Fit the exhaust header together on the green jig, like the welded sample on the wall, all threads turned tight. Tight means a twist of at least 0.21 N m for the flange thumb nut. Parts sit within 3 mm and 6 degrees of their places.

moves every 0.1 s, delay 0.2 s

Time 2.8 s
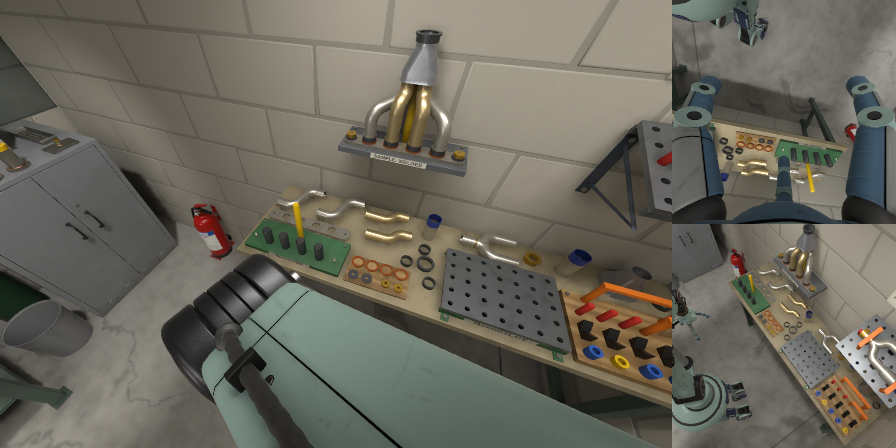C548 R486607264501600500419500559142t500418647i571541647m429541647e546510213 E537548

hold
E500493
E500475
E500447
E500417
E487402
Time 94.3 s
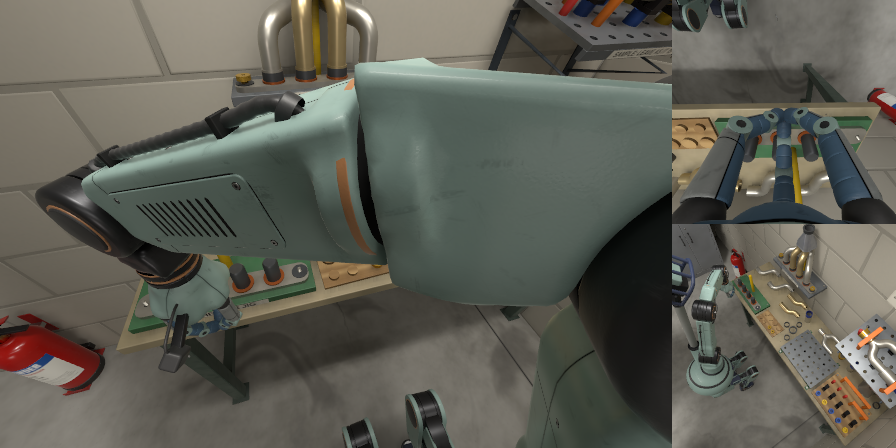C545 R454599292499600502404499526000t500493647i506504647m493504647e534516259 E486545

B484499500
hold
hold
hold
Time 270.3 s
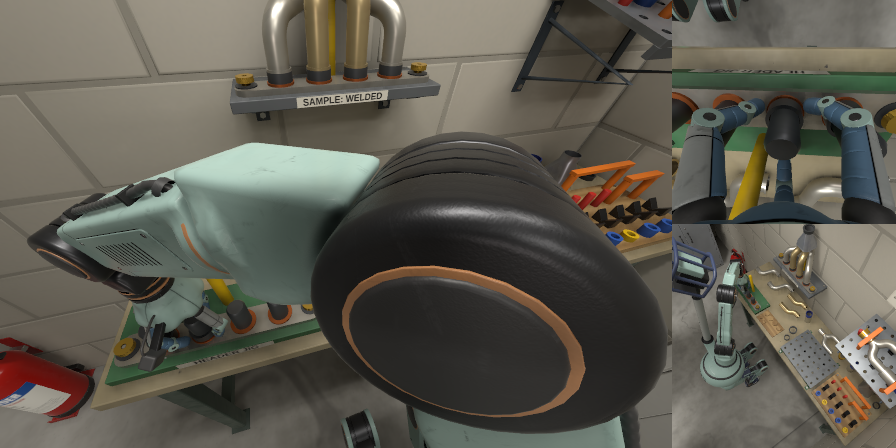C545 R439614296506600503404505526051t500467646i529517647m471517647e513525267 E486545

R500477500t500499500
R500469499
R502467493501500499500
R505471487501501499500
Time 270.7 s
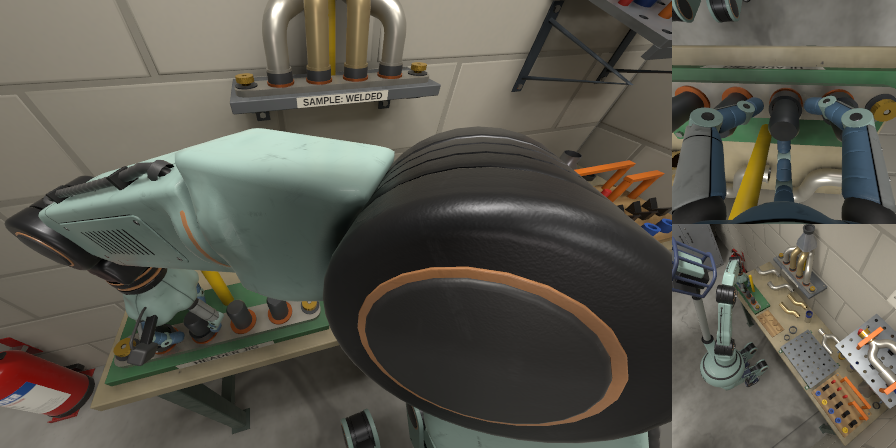C545 R439605296506600503403505526053t500465646i530518647m471517647e515524266 E486545

R516481482502502499500
R529492483502503499500
R541498494501504499500
R549500507500506500500
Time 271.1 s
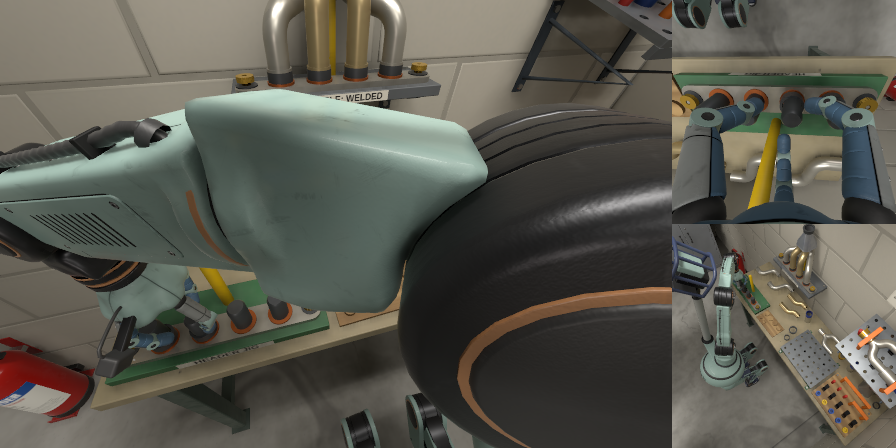C545 R446596289507600506404505528053t500465646i530518647m471517647e524519262 E486545

R551501516499507501500
R552500521499506501500
R551500523499506500500
R550501524500506500500
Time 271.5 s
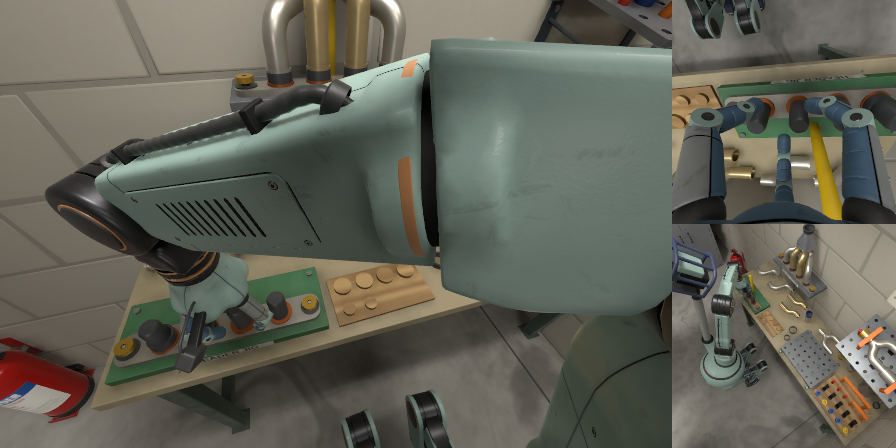C545 R468597295506600505407504537053t500465646i530518647m471517647e542513258 E486545

R550502525500506501500
R550503525500506501500
R550504525499506500500
R549505525500506500500
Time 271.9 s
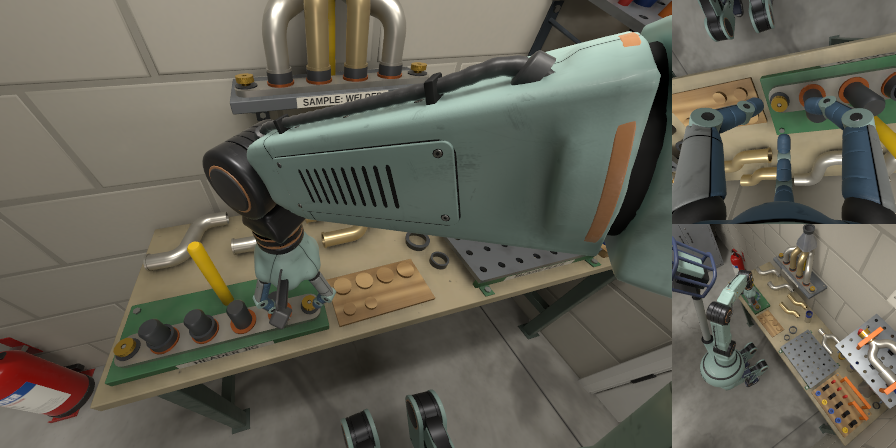C545 R490598306504600503411502546053t500465646i530518647m471517647e553511251 E486545

R550506525500506500500
R550507524500506500500
R550508524500506500500
R549509523500506500500
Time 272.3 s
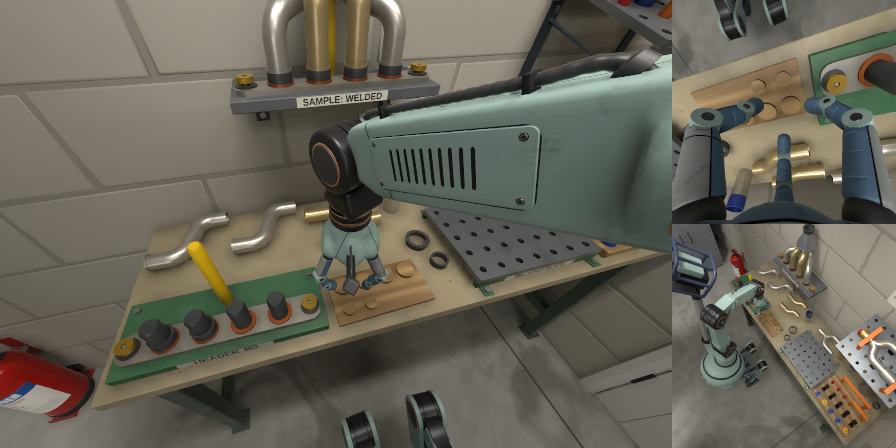C545 R512600316503600502416502554053t500465646i530518647m471517647e554510245 E486545

R549509524500506500500
R550509525500506500500
R550509524501506500500
R550510524500506500500
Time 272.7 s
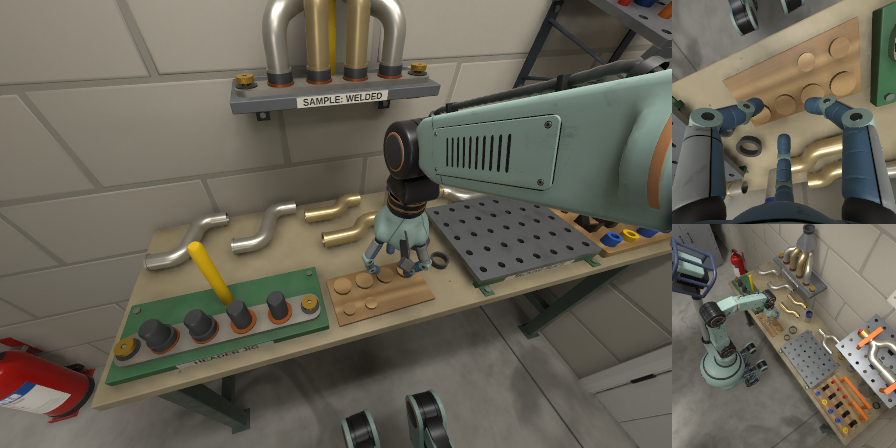C545 R534604326502600500421501561053t500465646i530518647m471517647e550510247 E486545

R549511524500506500500
R549513525500506500500
R542516521500506500500
R532519516500504500500
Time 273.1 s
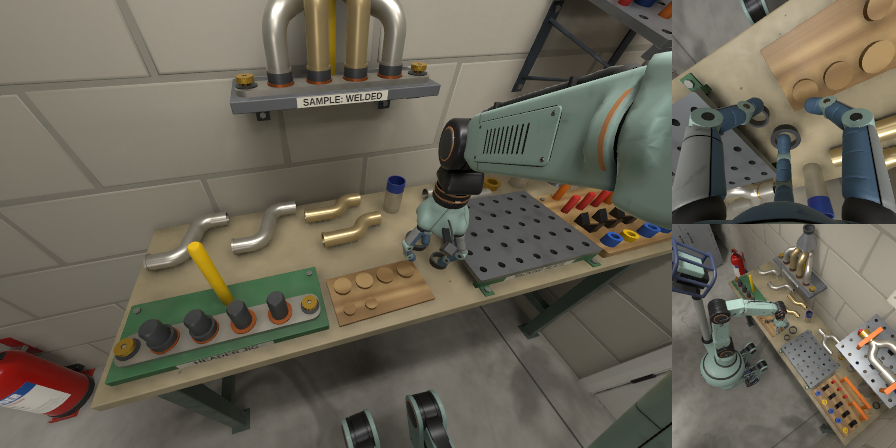C545 R556609336500600500427500568053t500465646i530518647m471517647e548512257 E486545

R518519510500502499500
R505514504
R500507500
R500502500501500500500
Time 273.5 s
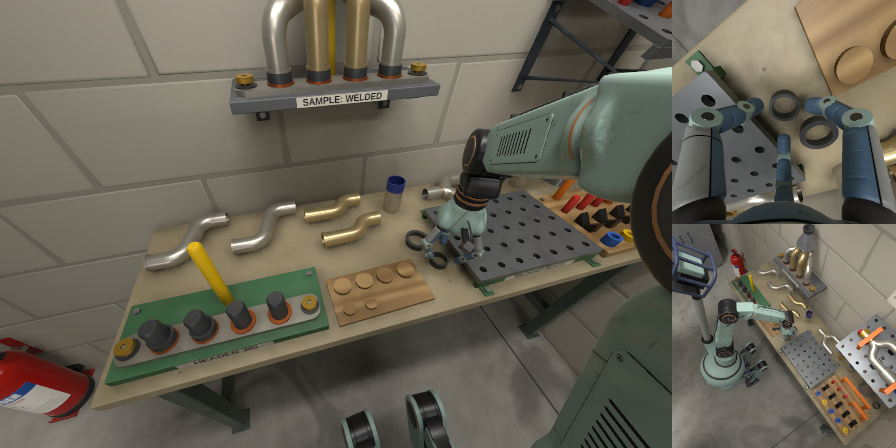C545 R564616341500600499430500571053t500465646i530518647m471517647e550515265 E486545

hold
hold
hold
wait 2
R499506500
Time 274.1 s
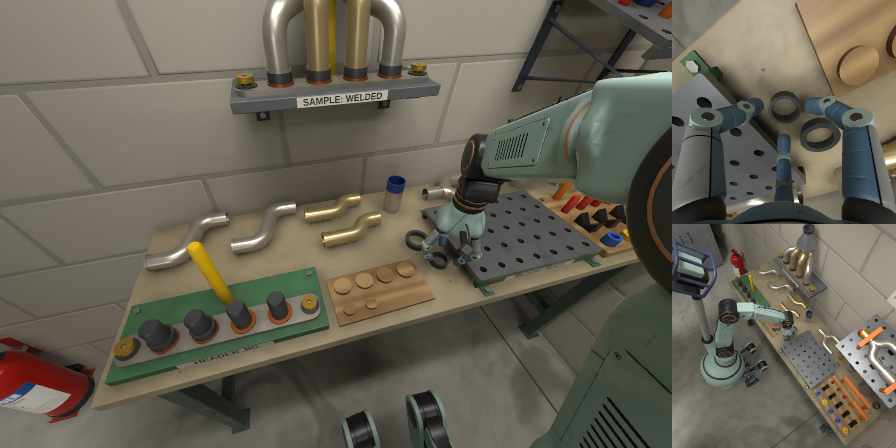C545 R564617341500600500430500571053t500465646i530518647m471517647e550515265 E486545

R499513500
R500515501
R500513501
R500508501
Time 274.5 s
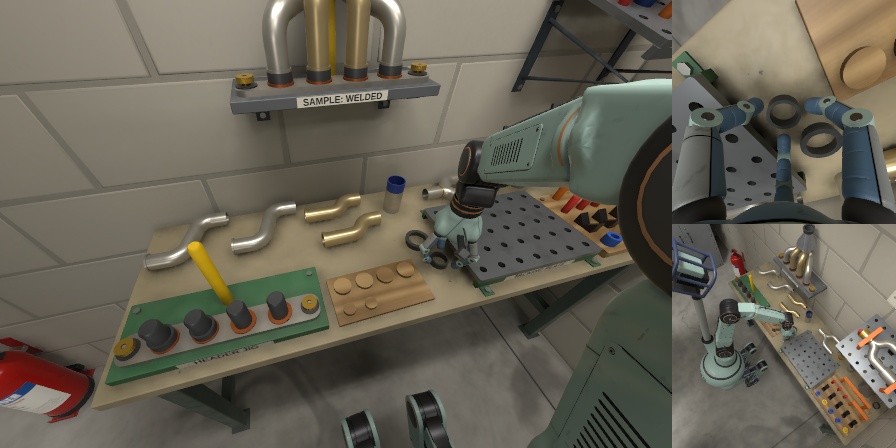C545 R564621341500600500430500571053t500465646i530518647m471517647e550515267 E486545

R500503500
hold
hold
Rt500504500i496497500m504497500
hold
